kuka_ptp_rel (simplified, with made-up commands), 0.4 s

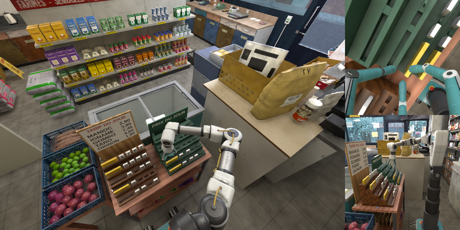R joints 79 63 -88 110 -102 81 48, 462 -249 174, 8 1 -100, -100 0 -8, 29, tips 0 -21 200, 18 11 200, -17 10 200. Torso joints 462. Base. Camera 45 -51 1184, 56 -33 -76, -51 -86 0

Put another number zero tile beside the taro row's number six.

PTP_REL {A1 1.42, A2 -12.80, A3 -0.07, A4 -3.05, A5 -1.54, A6 2.30, A7 9.64}
GRIP(28.5)
